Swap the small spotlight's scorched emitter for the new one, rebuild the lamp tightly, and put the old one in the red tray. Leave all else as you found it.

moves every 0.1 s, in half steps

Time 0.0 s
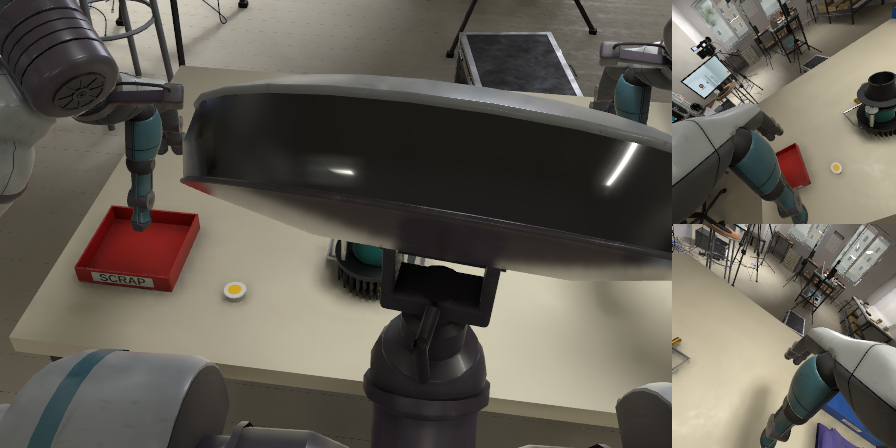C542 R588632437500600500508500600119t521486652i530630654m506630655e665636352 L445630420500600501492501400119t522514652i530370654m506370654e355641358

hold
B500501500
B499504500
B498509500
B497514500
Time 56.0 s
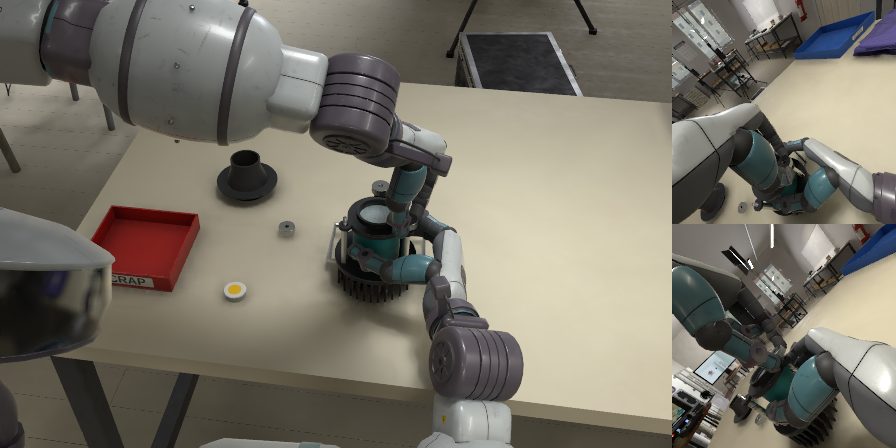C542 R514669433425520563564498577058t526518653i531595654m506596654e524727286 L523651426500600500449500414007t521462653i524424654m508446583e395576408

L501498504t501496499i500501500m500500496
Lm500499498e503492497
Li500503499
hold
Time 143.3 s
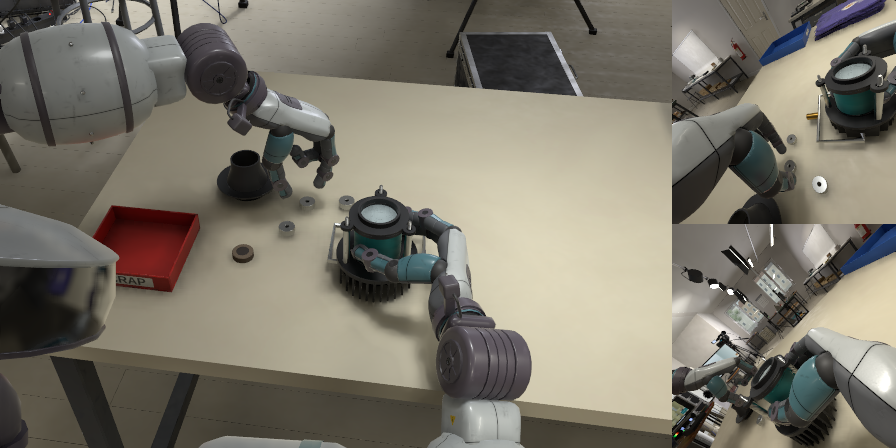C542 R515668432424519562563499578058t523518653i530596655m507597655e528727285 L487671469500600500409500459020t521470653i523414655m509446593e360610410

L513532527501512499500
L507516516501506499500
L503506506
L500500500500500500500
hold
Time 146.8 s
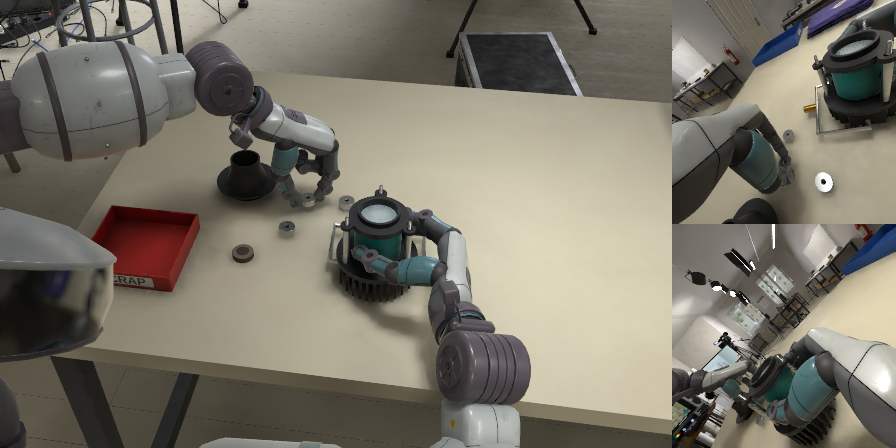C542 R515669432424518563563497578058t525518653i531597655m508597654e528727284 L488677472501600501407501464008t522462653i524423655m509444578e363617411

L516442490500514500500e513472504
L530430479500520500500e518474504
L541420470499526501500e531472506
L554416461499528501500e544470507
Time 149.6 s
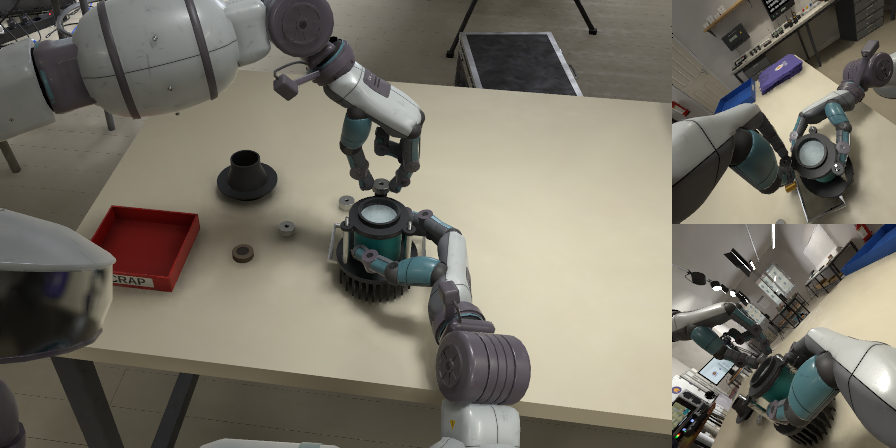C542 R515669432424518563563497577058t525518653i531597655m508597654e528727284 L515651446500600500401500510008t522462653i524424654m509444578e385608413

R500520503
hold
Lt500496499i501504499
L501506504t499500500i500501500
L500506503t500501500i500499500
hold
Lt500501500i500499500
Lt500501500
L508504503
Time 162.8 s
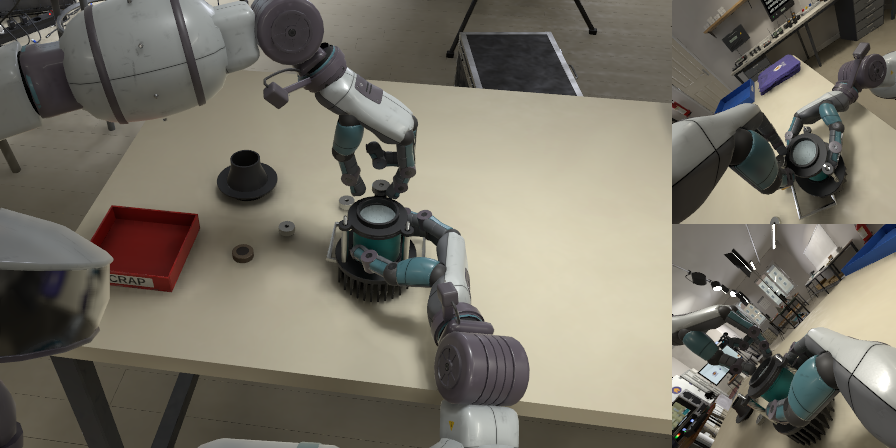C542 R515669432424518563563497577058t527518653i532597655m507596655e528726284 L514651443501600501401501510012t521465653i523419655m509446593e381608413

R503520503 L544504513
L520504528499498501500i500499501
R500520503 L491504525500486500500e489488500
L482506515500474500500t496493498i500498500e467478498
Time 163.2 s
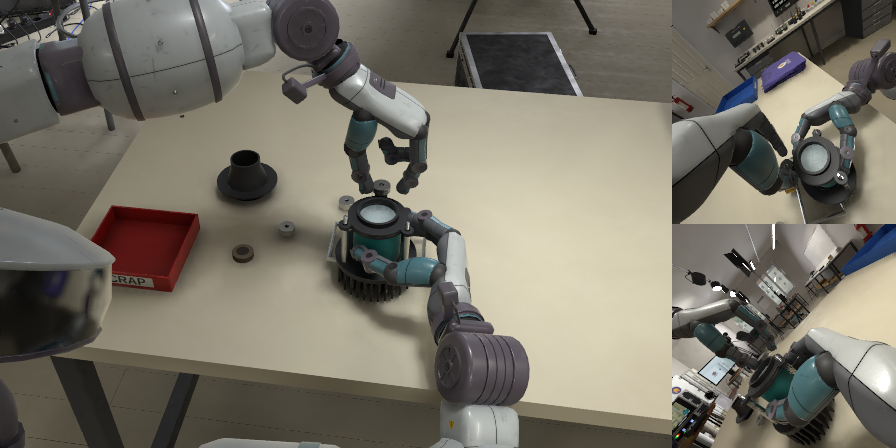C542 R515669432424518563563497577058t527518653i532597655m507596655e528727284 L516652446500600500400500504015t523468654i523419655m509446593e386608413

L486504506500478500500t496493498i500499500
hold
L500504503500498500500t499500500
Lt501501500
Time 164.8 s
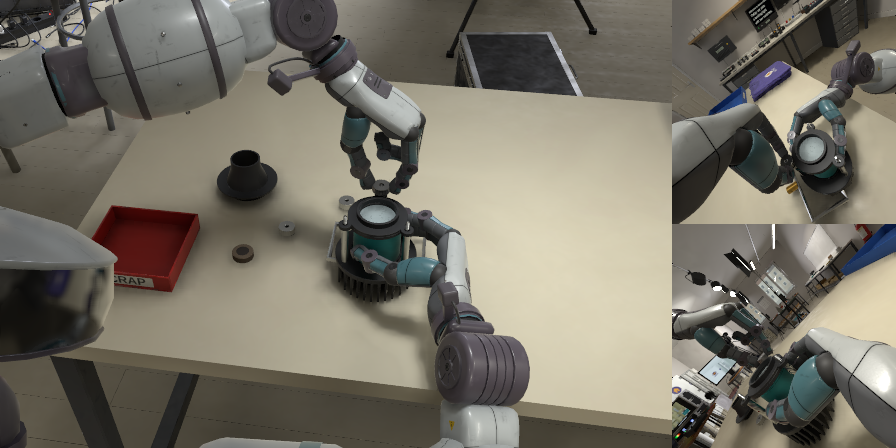C542 R515669432424518563563497577058t527518653i532597655m507596655e528727284 L515652446501600501403501526006t522461653i524423655m509446585e387611414

L501502501500494500500m500500496
hold
Lt501482494m500500497
hold
L500502500499500501500m500499498
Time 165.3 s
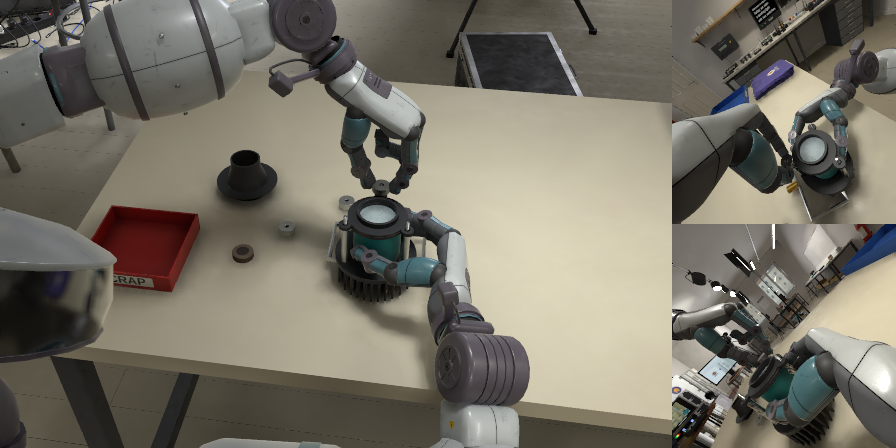C542 R515669432424518563563497577058t527518653i532597655m507596655e528727284 L515652447501600501402501520006t521461652i525424655m509446580e387611414

Lt502487496i502514495
Lt500496499i500504499m500500501
L501500501t500501500i500499500
hold
Lt500501500
Li500500499
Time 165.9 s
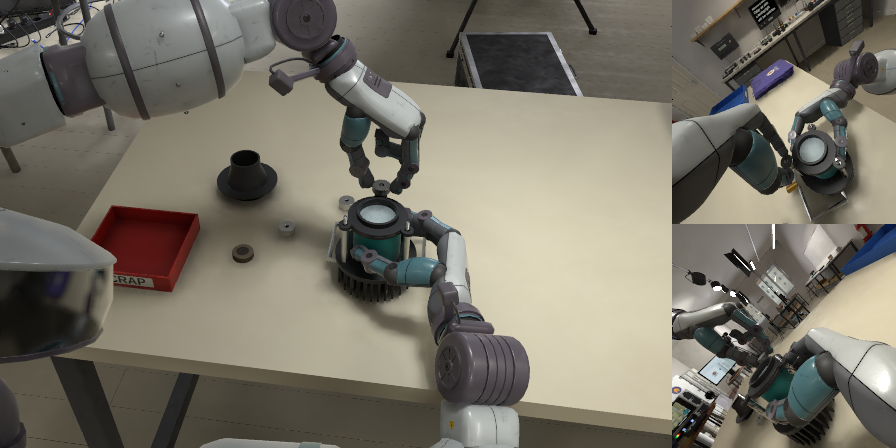C542 R515669432424518563563497577058t527518653i532597655m507596655e528727284 L515651446501600500402500521009t520463653i524421655m509446581e387611414

L501498501t501503500i500498500
L500486503t501506500i499494500m500500504
L500472503t501504500i499497500m500500506
L500460508500496500500t500505500i499495500m500500507
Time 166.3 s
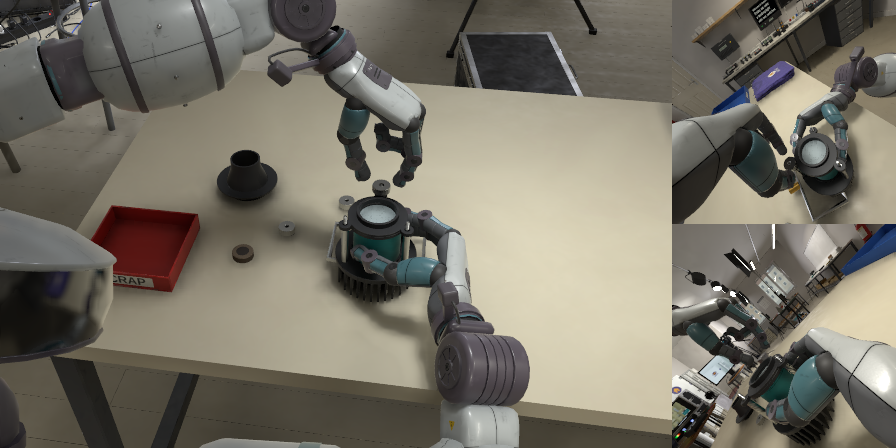C542 R515669432424518563563497577058t527518653i532597655m507596655e528727284 L515647446501600500402500520016t521468653i523417655m509446586e387609414

L497462514500492500500t500502500i499497500m500500506
L489478531500488500500m500501504
L480502548499482501500m499500503
L474528562499476501500m499499502e482500499
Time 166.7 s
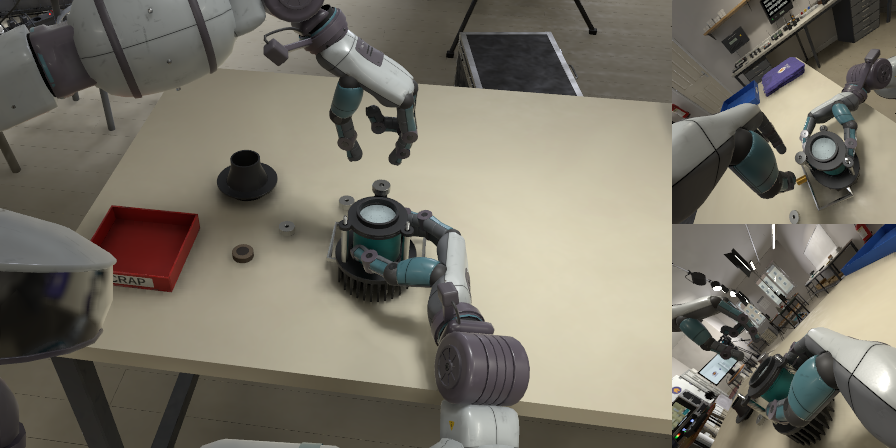C542 R515669432424518563563497577058t527518653i532597655m507596655e528727284 L512644453500600500401500510019t521470653i523414655m508447591e386606413

L471546568499472501500m500499502e480508500
L469564571500468500500e475516500
L471578568500466500500e473526498
L476584558500466500500e476524498
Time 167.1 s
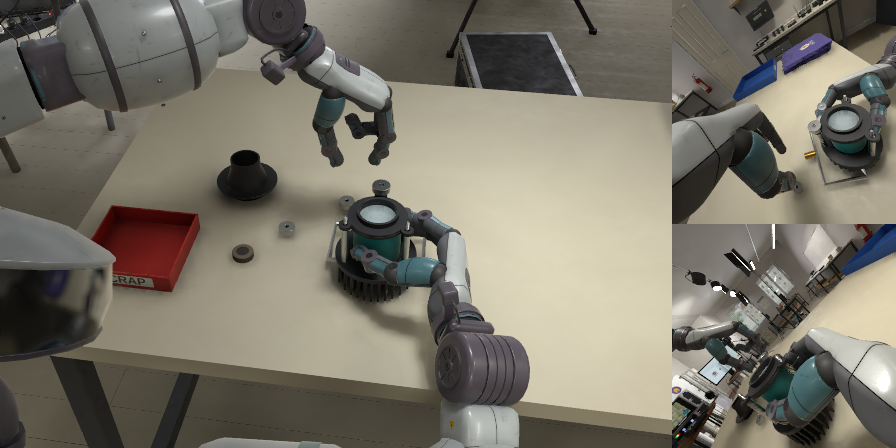C542 R515669432424518563563497577058t527518653i532597655m507596655e528727284 L506656466500600499401500488020t521470653i523414655m509446593e382609413

L481584544501468501500
L489576528501472501500
L494564517501478501500
L499554510500484500500
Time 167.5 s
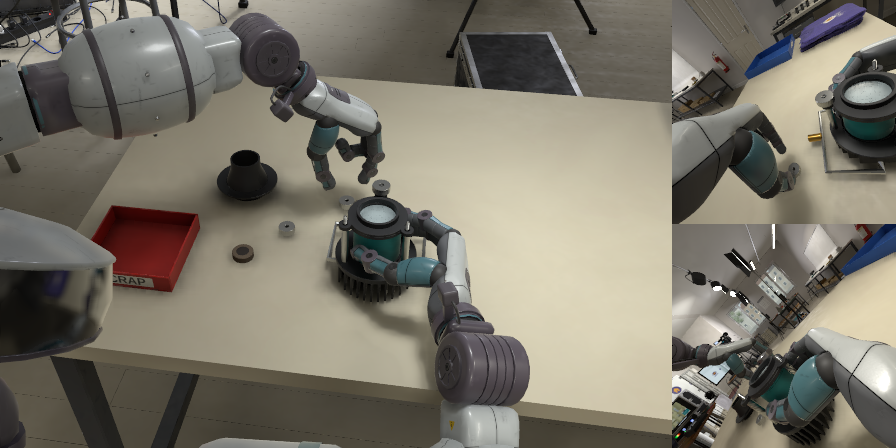C542 R515669432424518563563497577058t527518653i532597655m507596655e528727284 L503670471499600499405499470020t521470653i523414655m509446593e379614413

L500540506500488500500
L501522504
L500508503
hold
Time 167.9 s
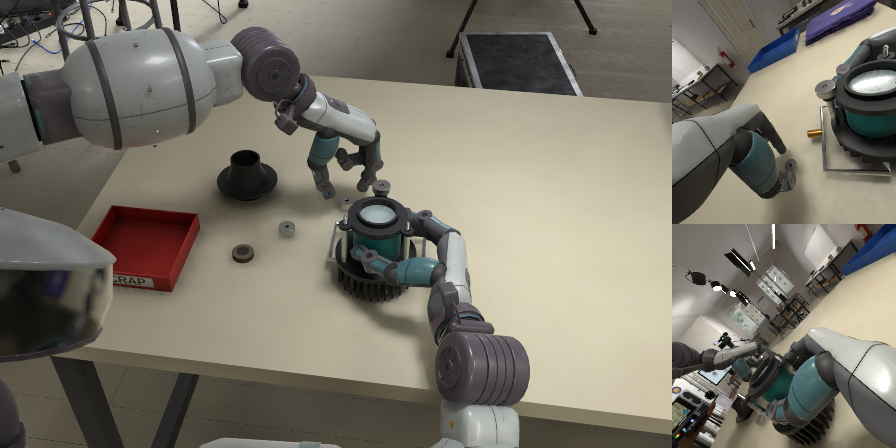C542 R515669432424518563563497577058t527518653i532597655m507596655e528727284 L503674472499600499406499466020t521470653i523414655m509446593e378616413

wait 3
L503502503
L504502501
hold
hold
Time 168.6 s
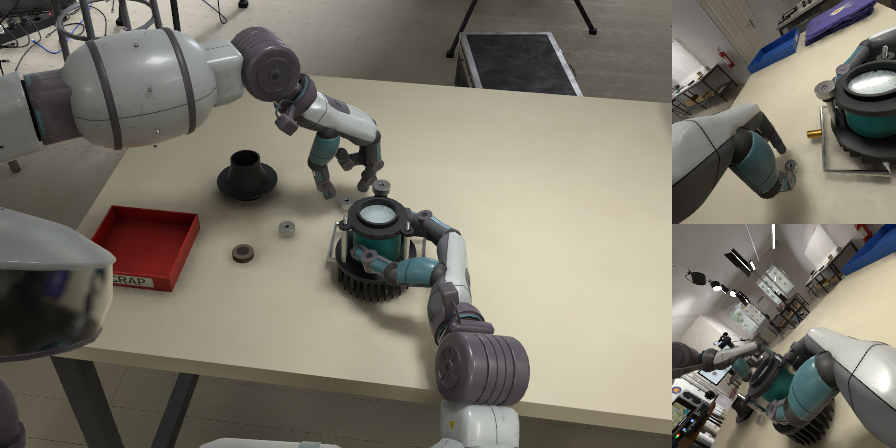C542 R515669432424518563563497577058t527518653i532597655m507596655e528727284 L503674471499600499406499466020t521470653i523414655m509446593e379616413

hold
L503520503e499500499
L503534503i500502500
L501538501t500496501i500506500
L501530501t501493501i501509500
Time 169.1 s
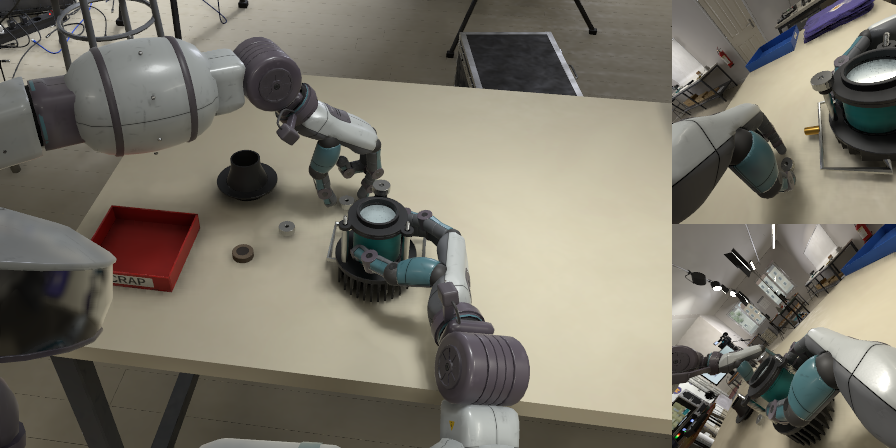C542 R515669432424518563563497577058t527518653i532597655m507596655e528727284 L504678471499600499406499467018t521469653i523416655m509446593e379617413

L501520501t500490500i501510500
Lt500490500i501506500
Lt500499500
Lt501498499i501505499m500500499
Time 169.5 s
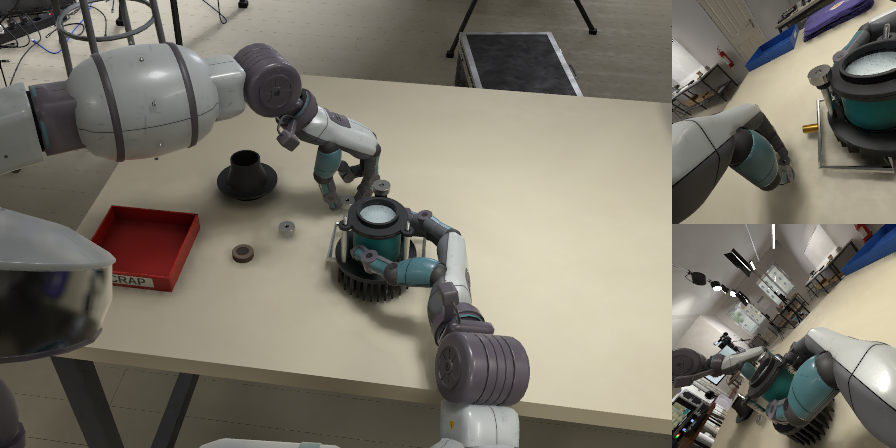C542 R515669432424518563563497577058t527518653i532597655m507596655e528727284 L504680471500600500406500466008t521462654i523422656m509446593e379618413

Lt501495498i501508498m500500497
Lt501491497i502511497m500501496
Lm500500496
Lt501490498i502511497m500500496
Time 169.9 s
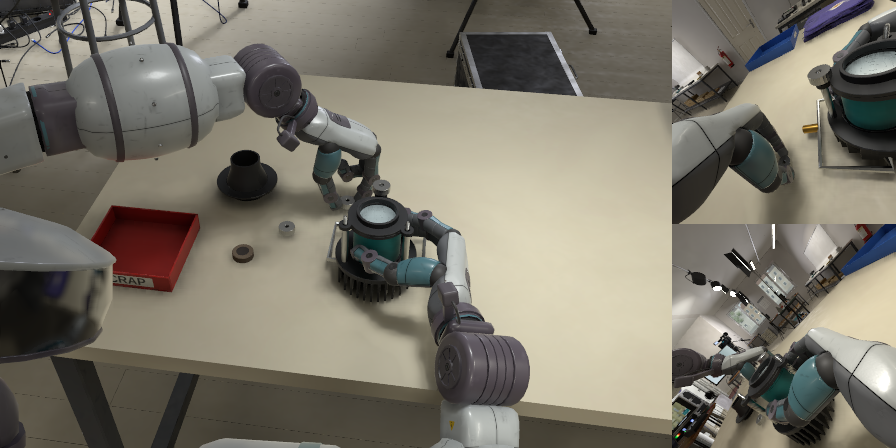C542 R515669432424518563563497577058t527518653i532597655m507596655e528727284 L504680471500600500406500466006t522461653i524423655m509446589e379618413

Lm500500496
L499500501500498500500m500500496
L499484501500496500500m500500496
L501464501499494501500
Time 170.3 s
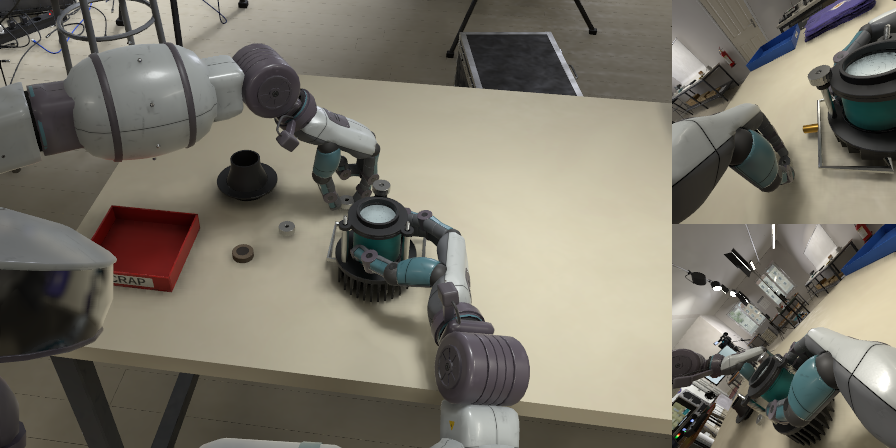C542 R515669432424518563563497577058t527518653i532597655m507596655e528727284 L503679471500600500406500465006t522461653i524423655m509446584e378618413

L504444499499490501500i501511497m500500496
L507430493500484503500e497444500
L509416486501480501500e493432499
L514410472500478500500m500498498e497424497
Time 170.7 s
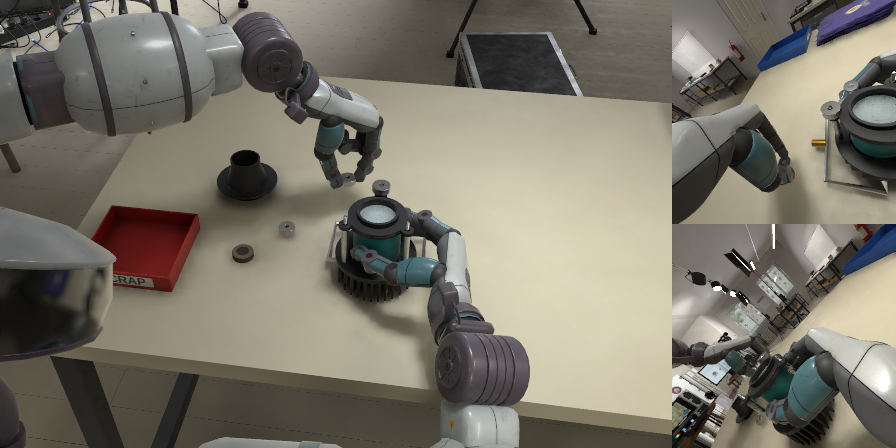C542 R515669432424518563563497577058t527518653i532597655m507596655e528727284 L504665470499600500410499456006t522461653i523423655m509446580e377608413

L519412459500478500500e497424494
L526418444499478501500
L531430429499476501500
L539442420499476501500
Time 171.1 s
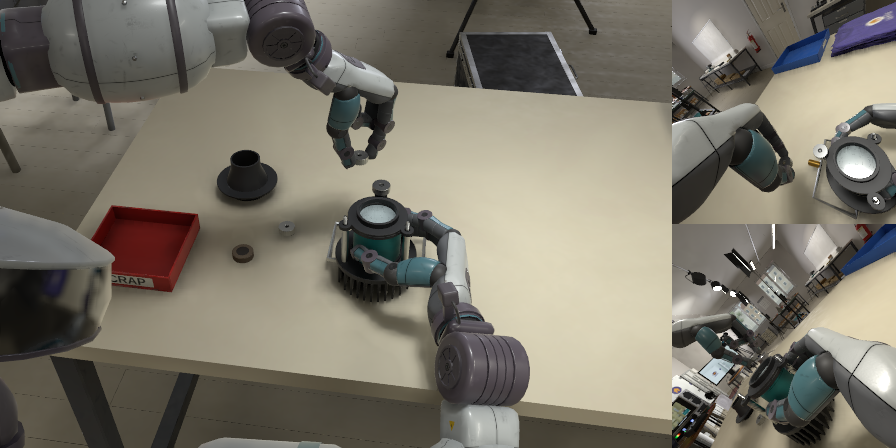C542 R515669432424518563563497577058t527518653i532597655m507596655e528726284 L509648458500600500419499442007t522461653i523423655m509444578e377593412

L540456412500476500500e521438490
L539474411500476500500e527444490
L536486414499478501500e534454492
L533498422499482501500e537470495
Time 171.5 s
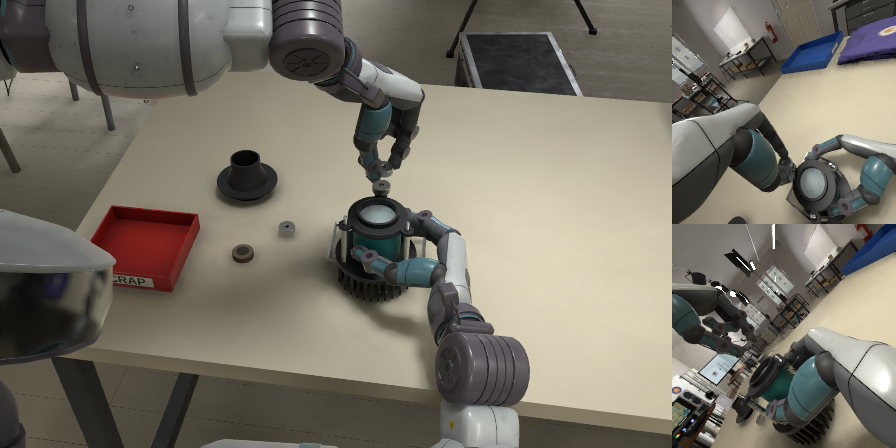C542 R515669432424518563563497577058t527518653i532597655m507596655e528727284 L516641440500600500429500429007t522461653i523423655m509444578e382583410

L530502436499484501500e534474494
L523514449499486501500
L517516463499490501500
L510514482499494501500
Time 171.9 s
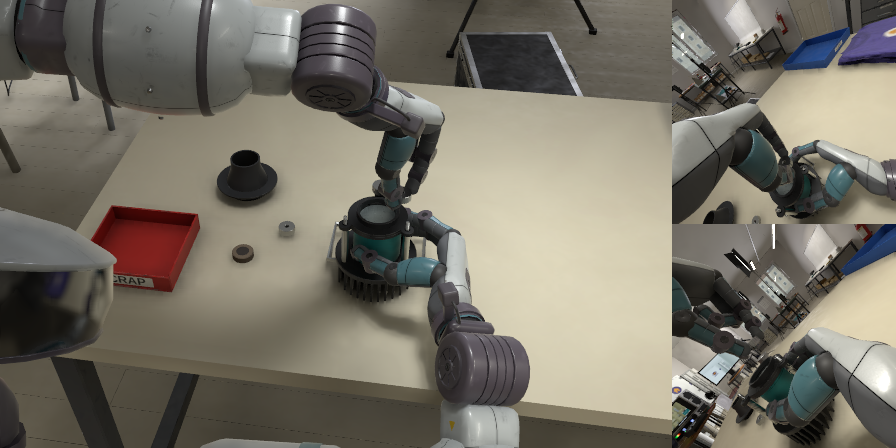C542 R515669432424518563563497577058t527518653i532597655m507596655e528727284 L521642429499600500437499422007t522461653i523423655m509444578e388579409

L504508493
L501504501
L501502504500500500500
hold
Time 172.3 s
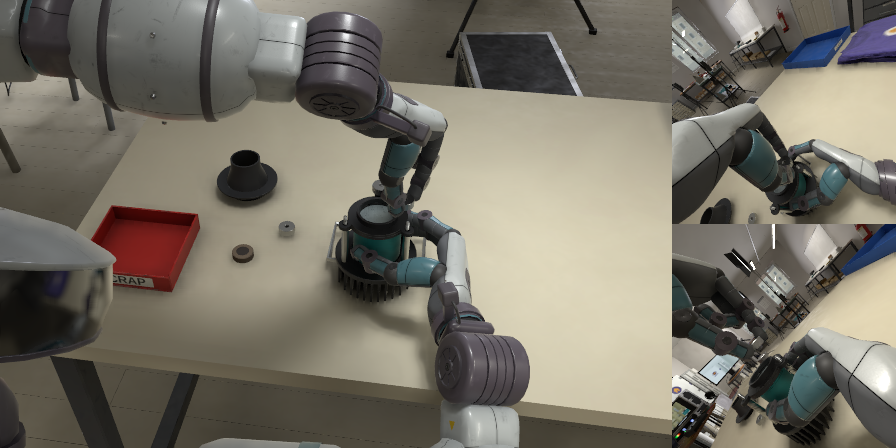C542 R515669432424518563563497577058t527518653i532597655m507596655e528727284 L521643427499600499438499422007t522461653i523423655m509444578e389579409

L503506503
L507516499
L511528497
L510530499
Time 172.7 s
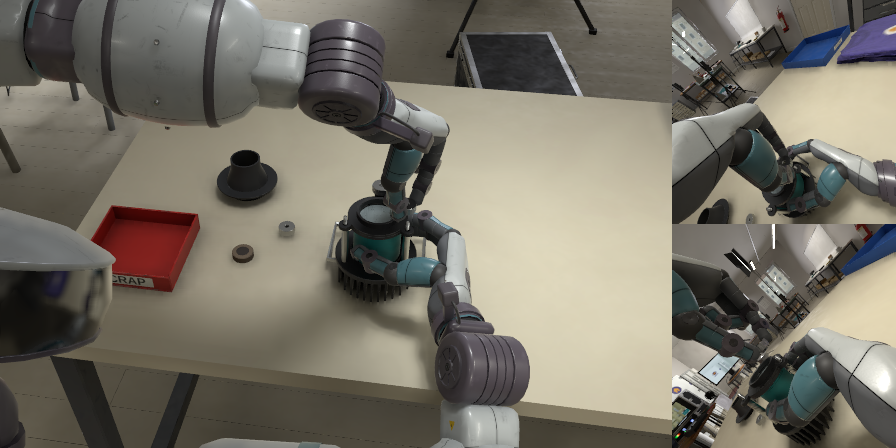C542 R515669432424518563563497577058t527518653i532597655m507596655e528727284 L522645427499600500438499422007t522461653i523423655m509444578e390580409

L506528500
L503522503e501506501
L503518503e503500500
L503514503
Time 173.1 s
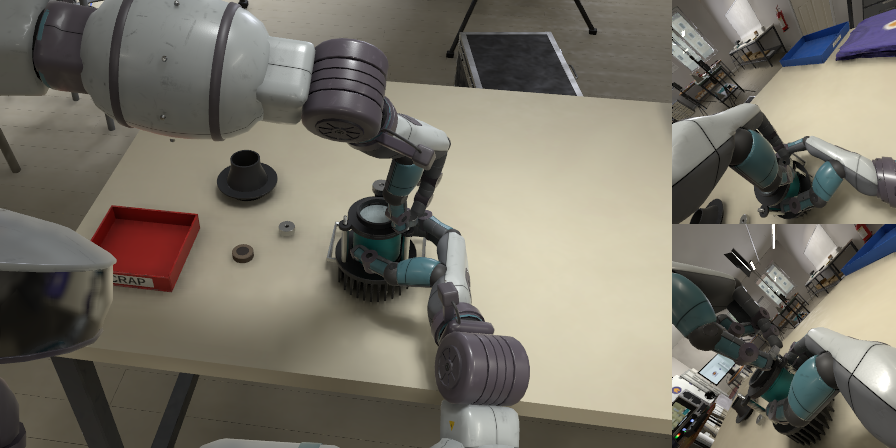C542 R515669432424518563563497577058t527518653i532597655m507596655e528727284 L523649427499600500438499422007t522461653i524424655m509444578e391582410

L501514501
L500514503
hold
hold
L500506503t501495499i501505499
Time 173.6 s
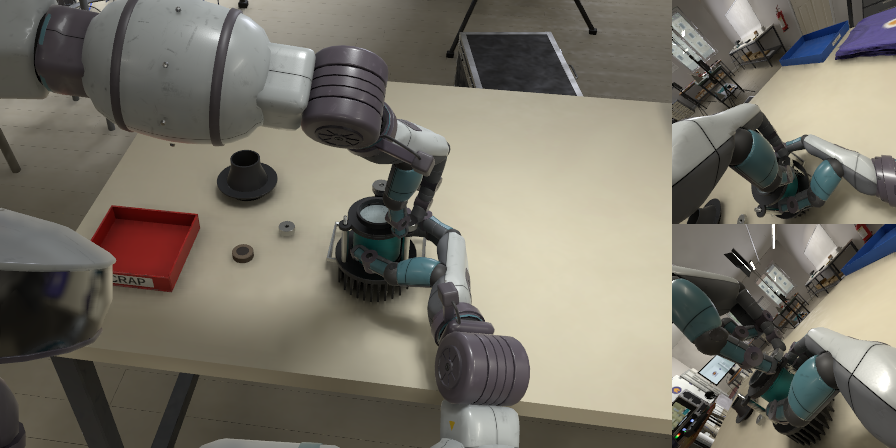C542 R515669432424518563563497577058t527518653i532597655m507596655e528727284 L523651426499600500438499422008t522462654i524423655m509444578e391583410

Lt499500500i500501500
Lt500501500i500499500
L500506503
Lt500501500i500499500
L500504500t500499500i500501500
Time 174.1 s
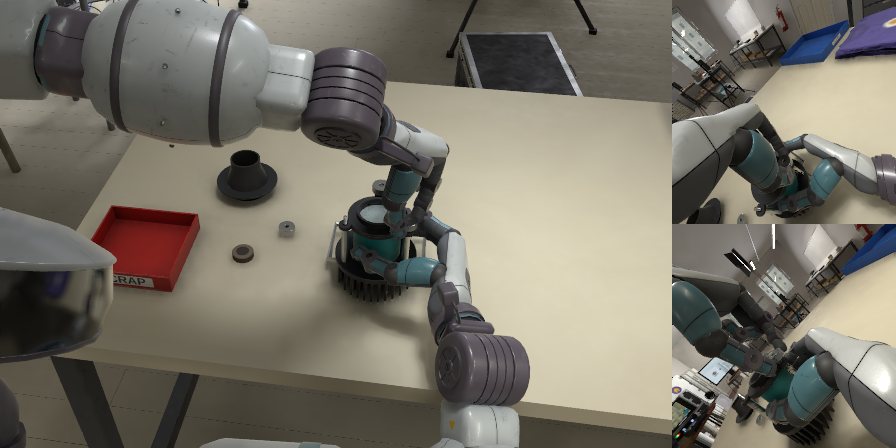C542 R515669432424518563563497577058t527518653i532597655m507596655e528727284 L523651426499600500438499422010t522463654i523421656m509444578e391583410

L496504493t500503500i500498500
L492502483t500504500i499497499
L502502473t500503500i499498499
L517504475
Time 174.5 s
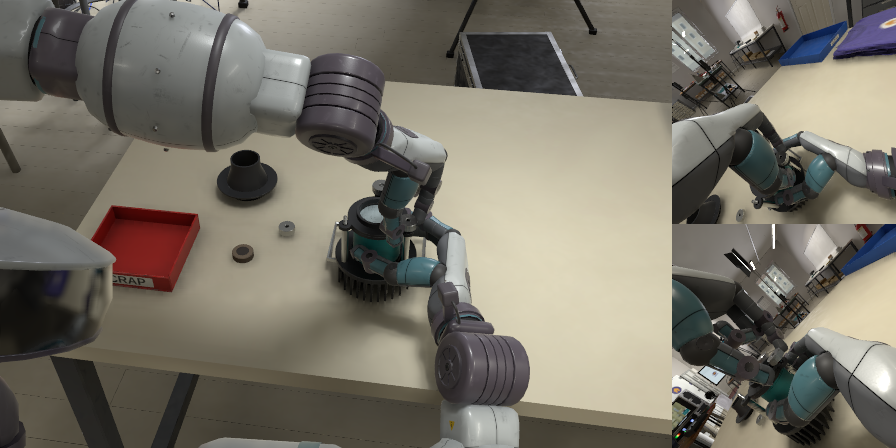C542 R515669432424518563563497577058t527518653i532597655m507596655e528727284 L522651422500600500438500422018t522466654i522412656m509444578e390583410

L537504503i501507498
L542504537500500500500i501507498e538502499
L517502545i500502500m500501504e511502500
L484502532t500499500m500502509e482502501
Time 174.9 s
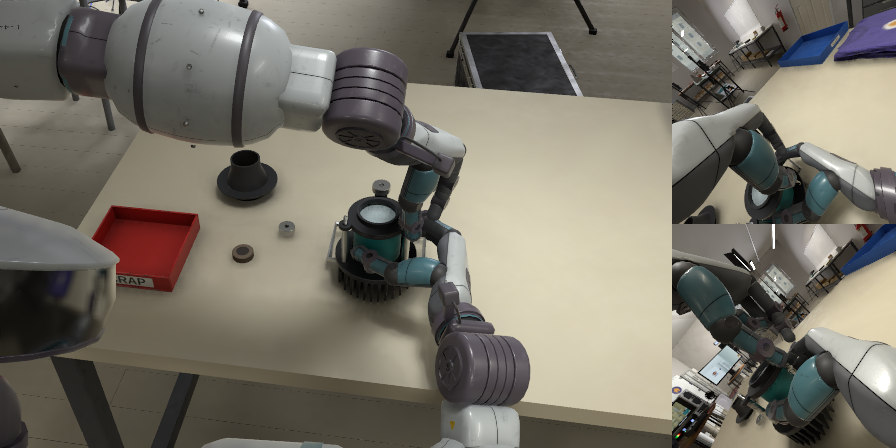C542 R515669432424518563563497578058t527518653i532597655m507596655e528727284 L527651427499600499438499422016t524468654i523419654m509445581e396583410

L467502527
L465504527t495497499m500500503
L463502505t494494498m500500502
L466502477t495492498
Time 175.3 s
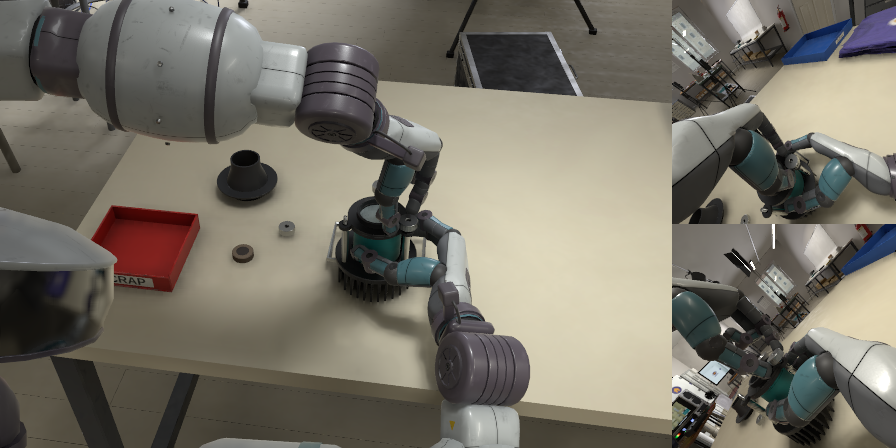C542 R515669432424518563563497578058t527518653i532597655m507596655e528727284 L520651429500600500438500422013t521466653i523418655m509446587e389584410

L489502463t498496499m500500502e489488497
L516502470t501500500m500500503
L531504472
L534504472i501508499
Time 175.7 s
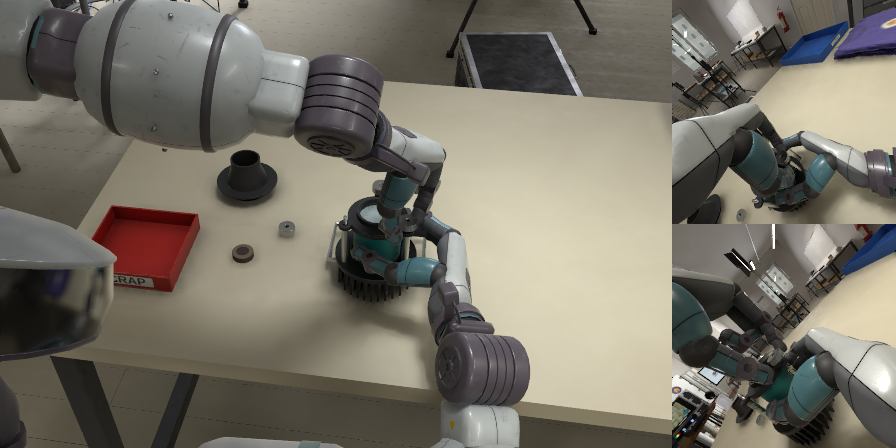C542 R515669432424518563563497577058t527518653i532597655m507596655e528727284 L522651423500600500438500422015t521465653i522412656m509446590e390582410

L538504502i502510498
L539504537i501509498
L518504547i500502500m499500501e513508501
L487504532i499498501m499500502e484502501
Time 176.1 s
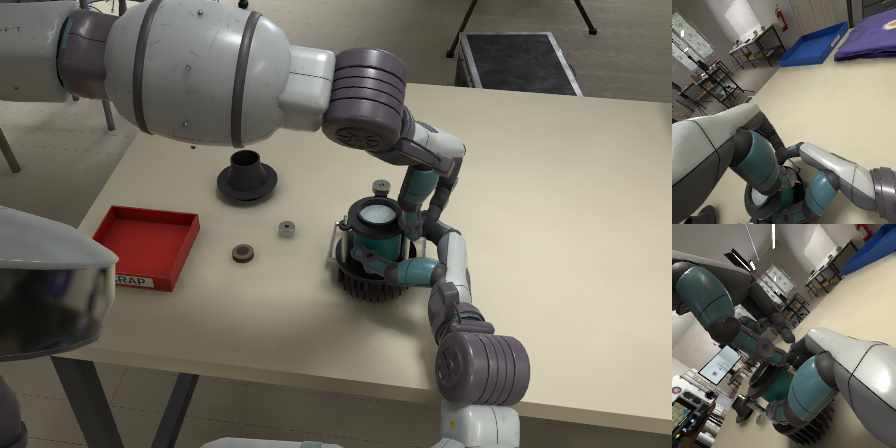C542 R515669432424518563563497578058t527518653i532597655m507596655e528727284 L527651427499600499438499422013t524467653i523421655m509446591e396584410

L467500527e467500501
L465504527t495497500e465500501
L462504507t494495499i500499500
L466502477t495492499
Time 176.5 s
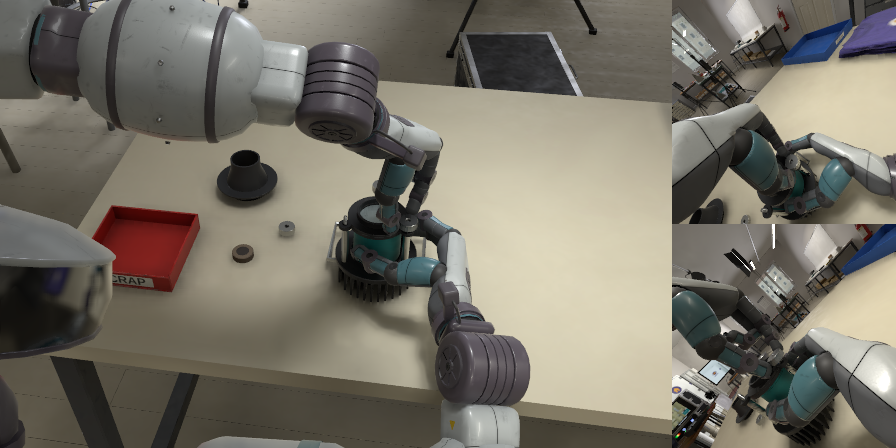C542 R515669432424518563563497578058t527518653i532597655m507596655e528726284 L520651429500600500438500422013t521466653i523419655m508446592e389583410

L487502465
L516502470t501500500
R501522504 L531504472i501504499
L534504472i501508499e537492497
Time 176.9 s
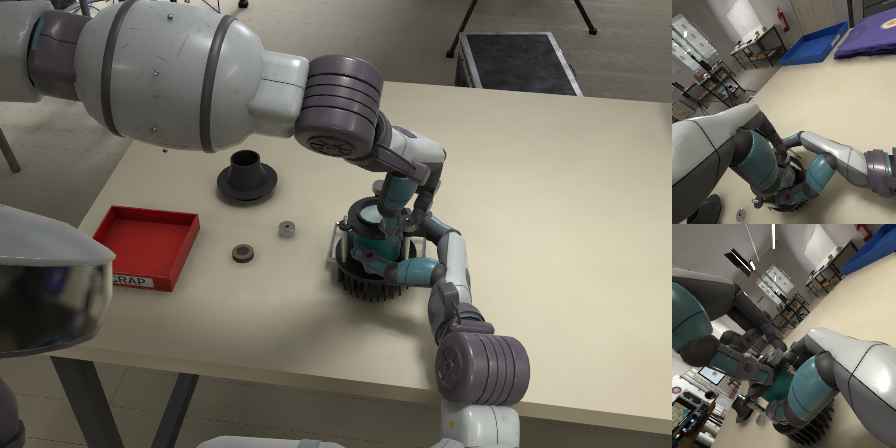C542 R515669432424518563563497577058t527518653i532597655m507596655e528726283 L522651423500600500438500422015t521465653i522412656m508446592e390583410

L538504502i501510498e540494497
R500520503 L541504538i501509498
L518504547i500502499
L487504532i499498501
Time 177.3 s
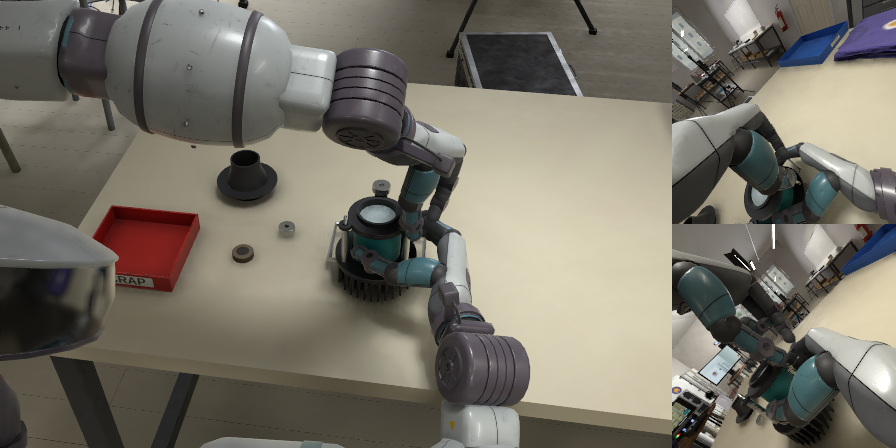C542 R515669432424518563563497577058t527518653i532597655m507596655e528726284 L528652427499600499438499422013t524467654i523421654m508446592e396584410

R500520503 L467500527m500500501
L463502528t495497499
L462504507t493494499
L463504477t494492498e463488497
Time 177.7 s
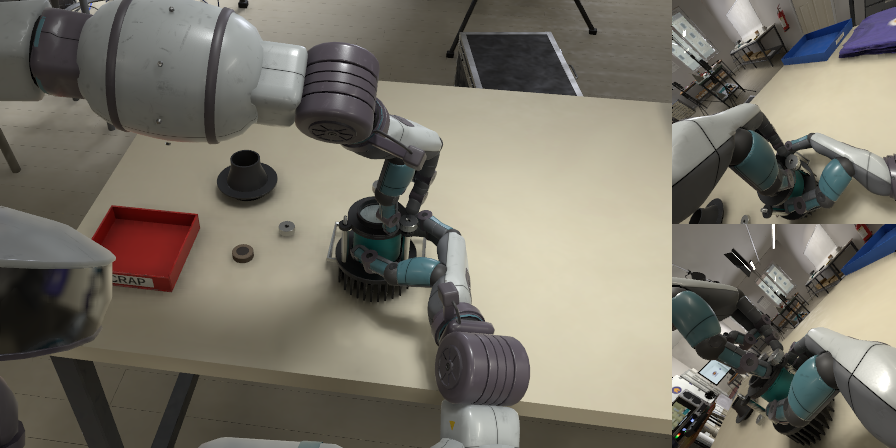C542 R515669432424518563563497577058t527518653i532597655m507596655e528726284 L520652429500600500438500422013t520466653i523419655m508446593e389584410

L487502465t498496499
L516502470t501500500
L531504472i501504499
L535504470i501507498
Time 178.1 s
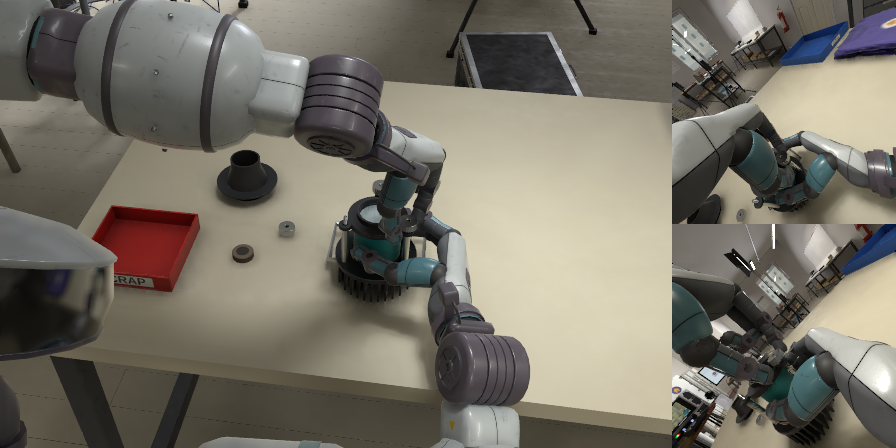C542 R515669432424518563563497577058t527518653i532597655m507596655e528727284 L522651423500600500438500422015t521465653i522412656m508446593e390583410

L538504502t501501500i502509498
L539504537i501508498e534506500
L517504548i500502500
L487502532i499499500
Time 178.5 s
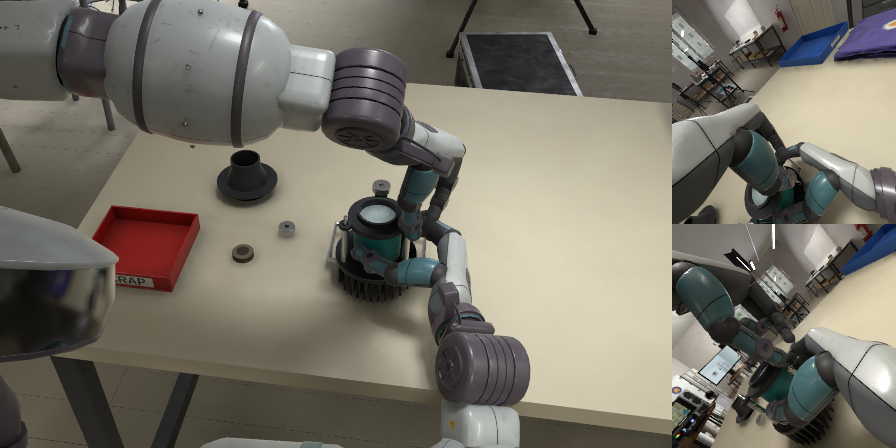C542 R515669432424518563563497577058t527518653i532597655m507596655e528727284 L527652427499600499438499422014t524468654i523420654m508446593e396583410

L467502527
L465502527t495496499i500498500
L463504505t494494499
L466504477t495492499e466488497
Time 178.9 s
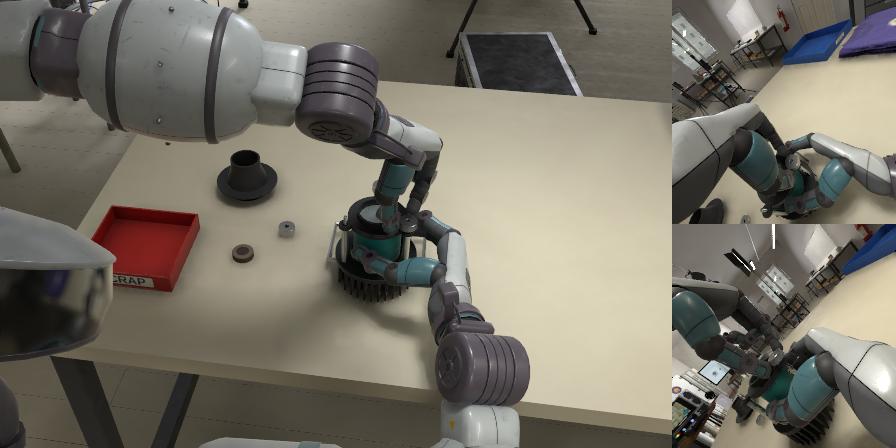C542 R515669432424518563563497577058t527518653i532597655m507596655e528727284 L520652428500600500438500422013t521466653i523419654m508446593e389584410

L487502465
L516500470t501500500
L531504472i500504500
L533504470i501508499
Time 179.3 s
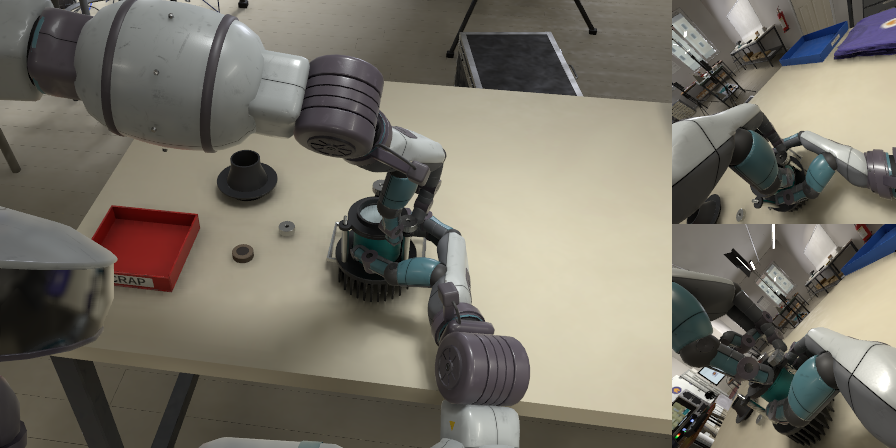C542 R515669432424518563563497577058t527518653i532597655m507596655e528727284 L522651423500600500438500422015t521465653i522412656m508446593e390582410

L528502489t501501500i501510499
L524502513i501510499
L517504520i500503500
L507504513i500498500
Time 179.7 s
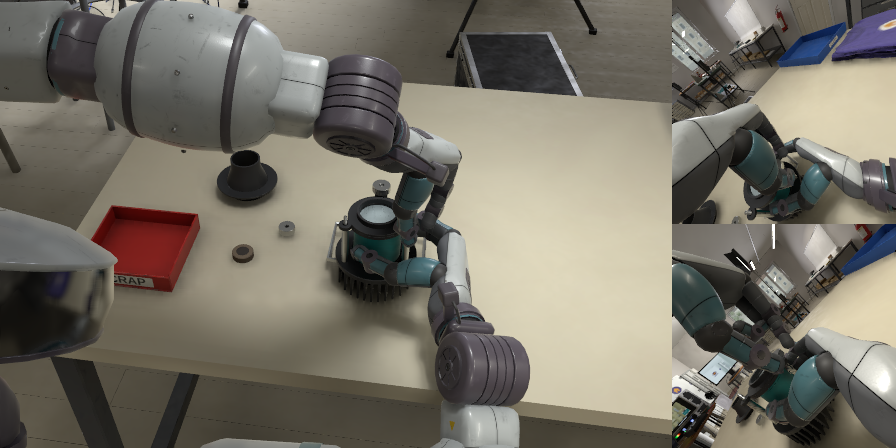C542 R515669432424518563563497577058t527518653i532597655m507596655e528727284 L526652423499600500438499422011t521465653i523422655m508446593e394583410

hold
hold
hold
L513504518
